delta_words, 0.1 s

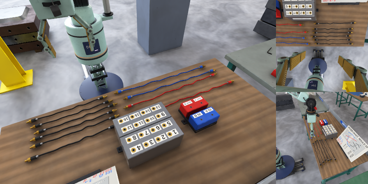R -291 381 604, -2 100 9, -96 0 -27, 146. Base. Camera 721, -2 73 68, 100 3 0

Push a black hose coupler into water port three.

R right 13 down 31 near 25 tipaway 7 cw 12 tipleft 1 close 33
